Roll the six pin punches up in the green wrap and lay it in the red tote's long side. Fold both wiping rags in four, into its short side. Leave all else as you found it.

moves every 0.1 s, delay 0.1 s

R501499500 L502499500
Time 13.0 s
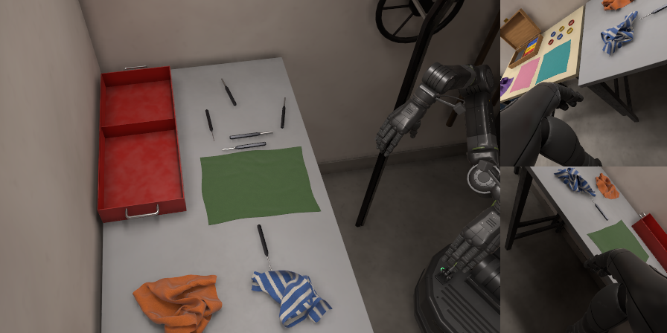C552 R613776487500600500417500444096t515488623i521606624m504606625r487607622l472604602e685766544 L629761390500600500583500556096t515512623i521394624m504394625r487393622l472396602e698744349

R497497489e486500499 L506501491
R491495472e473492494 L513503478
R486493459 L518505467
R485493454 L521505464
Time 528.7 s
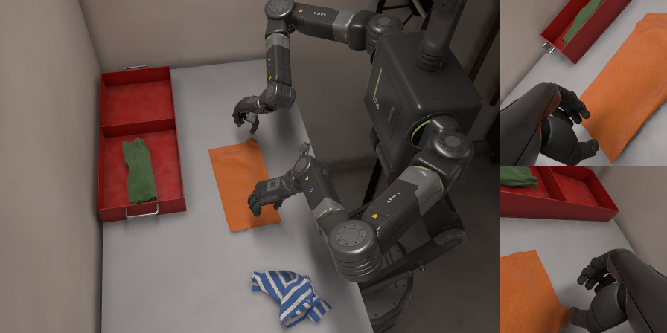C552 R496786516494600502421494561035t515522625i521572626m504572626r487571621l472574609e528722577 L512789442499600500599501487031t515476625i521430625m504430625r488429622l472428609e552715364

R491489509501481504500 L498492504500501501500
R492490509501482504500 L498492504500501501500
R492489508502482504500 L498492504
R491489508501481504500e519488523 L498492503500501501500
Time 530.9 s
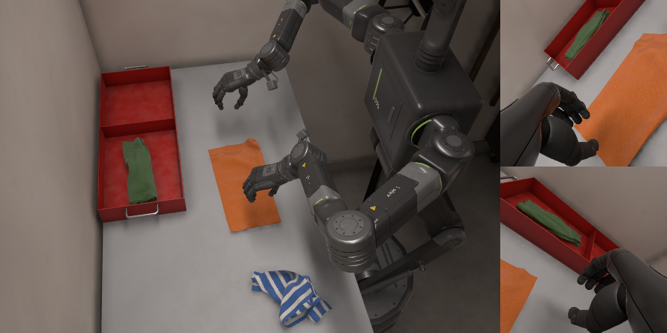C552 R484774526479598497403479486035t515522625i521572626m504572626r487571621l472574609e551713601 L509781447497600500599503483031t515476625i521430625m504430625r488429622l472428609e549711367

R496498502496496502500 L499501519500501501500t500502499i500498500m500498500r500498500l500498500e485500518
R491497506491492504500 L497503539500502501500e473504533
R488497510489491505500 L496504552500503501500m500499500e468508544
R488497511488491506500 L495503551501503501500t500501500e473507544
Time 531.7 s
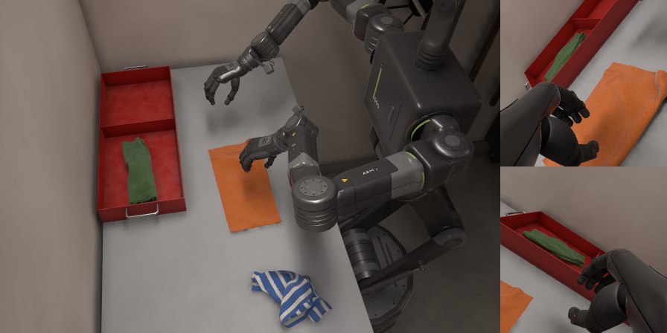C552 R476772531471590468412462473035t515522625i521572626m504572626r487572621l472574609e563714607 L506784480494600501597506478035t515478624i521428625m504428625r488427622l472426609e533717396

R490497504487492501500 L498505541e489506541
R492497504486495497500 L498506532e493505533
R492496502485496495500 L500508525
R492495501484497494500 L500508523501500501500
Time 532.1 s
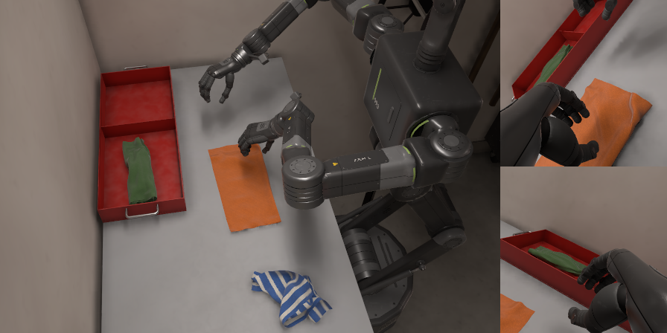C552 R472771532476583449413458473035t515522625i521572626m504572626r487572621l472574609e561712606 L505787494494600501597507476035t515478624i521428625m504428625r488427622l472426609e530719411

R492496501485497493500 L501509522
R493498501485497493500e487494493 L501509523501500501500e501519522
R494498501485497493500e489501494 L501508522e503524520
R494499501484497492500e490506494 L501509522e504526520
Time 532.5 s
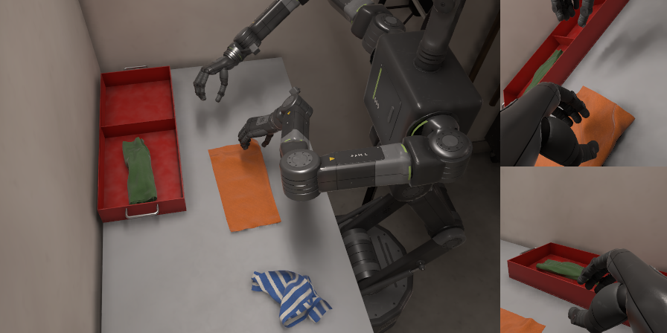C552 R469770532486571431411461478035t515522625i521572626m504572626r487572621l472574609e556709603 L505791504493600502597507476035t515478624i521428625m504428625r488427622l472426609e530726419

R494498499484497492500e489508494 L501509522500500501500e506527521
R494498499486498493500e490510494 L501509521e507526520
R497497499491499496500 L501505513e505517513
hold
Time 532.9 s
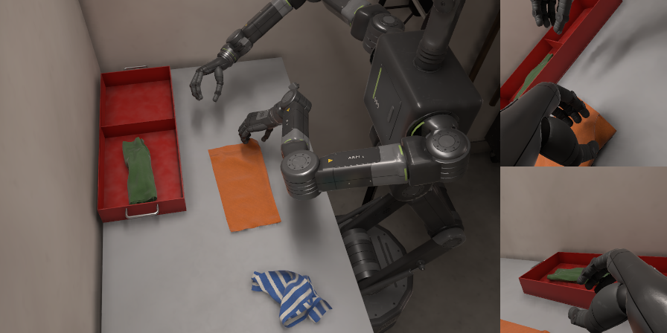C552 R466769532494558419408465482035t515522625i521572626m504572626r487572621l472574609e552712601 L505795512492600502597508476035t515478624i521428625m504428625r488427622l472426609e533736426

hold
hold
R501499499 L501499499
hold
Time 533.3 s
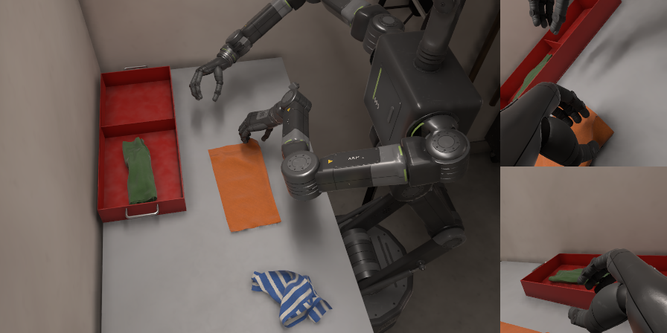C552 R467769532494557418408465482035t515522625i521572626m504572626r487572621l472574609e552712601 L505795512492600502597508476035t515478624i521428625m504428625r488427622l472426609e533736426

Lt500503500i500497500m500496500r500497499l500496500
L500502499t500504500i500496500r500496499l500495500
L499505499m500496500r500496500e504511500
L498507498e505514500
L498507498500500499500e505514500
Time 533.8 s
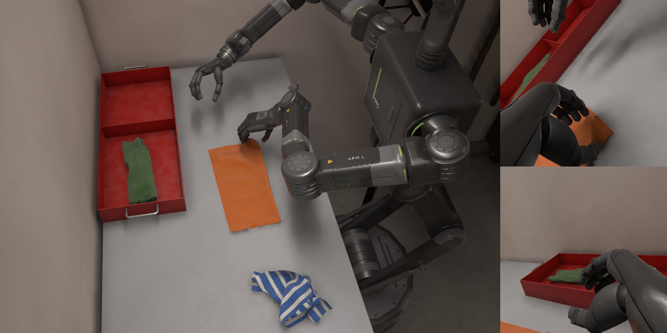C552 R467769532494557418408465482035t515522625i521572626m504572626r487572621l472574609e552712601 L505797512492600502597508476043t515482624i521424625m504424625r488423622l472421609e534739426

L498507498e505512500
L500508499e505513501
L500508499e505513501
L501509499e506514501
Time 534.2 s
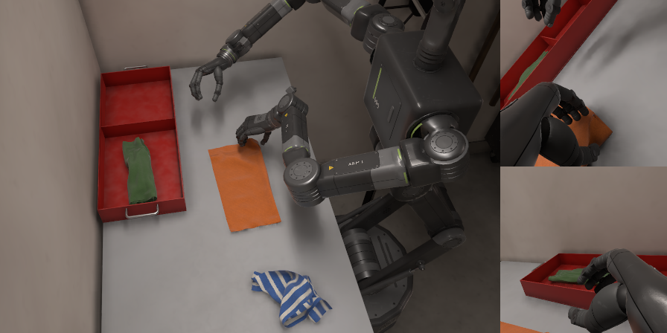C552 R466769532494557418408465482035t515522625i521572626m504572626r487572621l472574609e552712601 L504800512493600502597507476043t515482624i521424625m504424625r488423622l472421609e536744425

L501508499e506513501
L501508499e507513502
L501509499e507513502
L501508499e506512502
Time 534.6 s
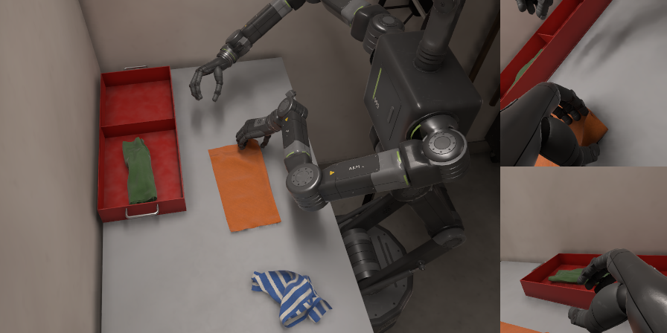C552 R467769532494557418408465482035t515522625i521572626m504572626r487572621l472574609e552712601 L504804512493600502597507476043t515482624i521424625m504424625r488423622l472421609e538749425

L501505499e504508502
L501502499
hold
hold
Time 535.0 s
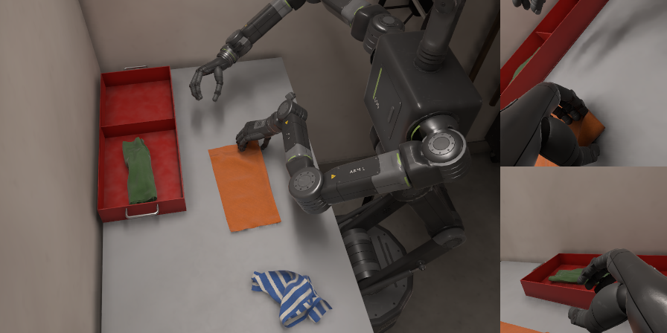C552 R467769532494557418408465482035t515522625i521572626m504572626r487572621l472574609e552712601 L504805512493600502597507476043t515482624i521424625m504424625r488423622l472421609e539751425

L501502499500500500500t501497500i500502500m500502500r500503500l500502500
Lt500495500i500505500m500505500r500505500l500505500e504507501
Lr500505500
L500501498i500504500m500505500r500506500l500505500e506510502
Li500504500m500505500r500506500l500505500
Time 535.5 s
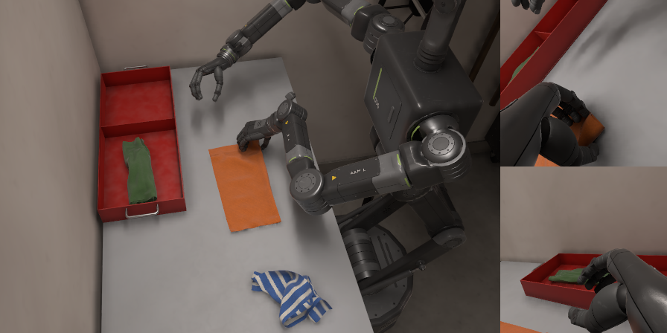C552 R467769532494557418408465482035t515522625i521572626m504572626r487572621l472574609e552712601 L504805512494600502597506476037t514481624i521429625m504428625r488428622l472426609e540754425

L500502498500500500500t501496500i500504500r500506500l500505500
Li500504500m500505500r500506500l500505500
Lt501495500i500504500m500505500r500506500l501505500
L499501499i500504500r500506500l501506500
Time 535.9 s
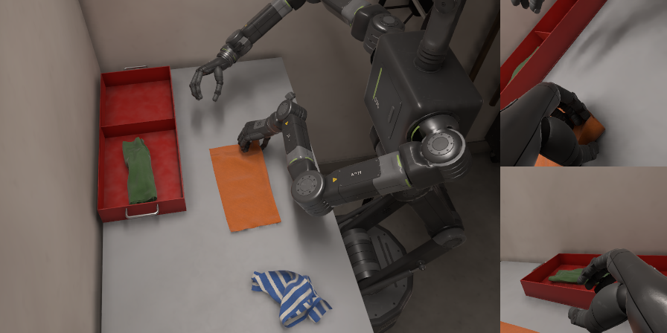C552 R467769532494557418408465482035t515522625i521572626m504572626r487572621l472574609e552712601 L504805512494600502597506476031t515479624i521433625m504434625r488435622l472432609e541754425

Lt500495500i500505500m500505500r500506500l500506500
L499502499500500500500t500494500i500505500m500505500r500506500l500505500
Lt500494500i500505500m500505500r500506500l500505500
Lt501493500i500505500m500505500r500506500l500506500
